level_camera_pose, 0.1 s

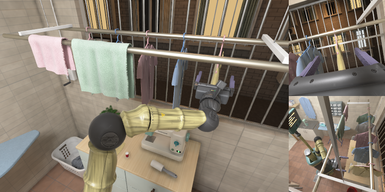R 288 269 585, 41 -30 87, 90 0 -43, 110. Camera 1904, -1 52 85, 100 1 0
R572567396541470587590500457110

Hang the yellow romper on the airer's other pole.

hold
